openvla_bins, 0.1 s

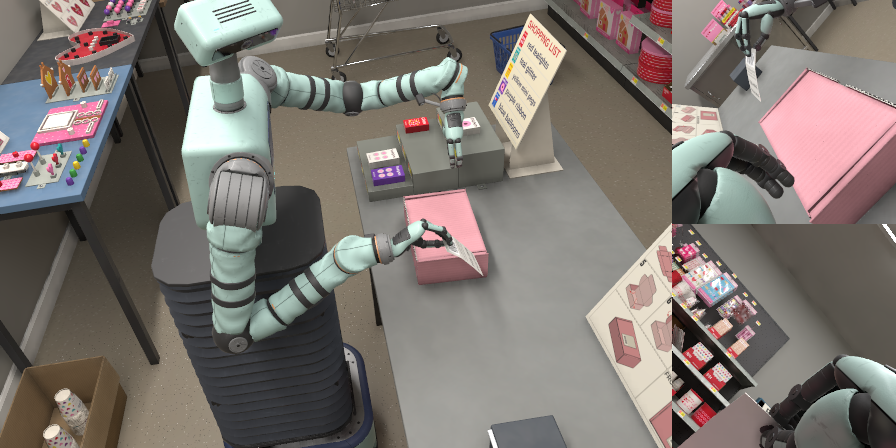R 229 36 1271, 92 27 28, 38 -73 -57, 0, tips 13 35 104, 19 41 105, 5 43 105. L 294 -167 1541, 13 77 62, -3 -62 78, 42, tips 13 -12 104, 18 -66 105, 3 -67 105. Base. Camera 1832, -12 -77 -63

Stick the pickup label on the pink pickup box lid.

128 116 142 128 129 129 0 128 128 128 128 128 128 128 128 128 128 128 128 128 128 128 134 128 128 128 128 128 128 128 128 128 128 128 128
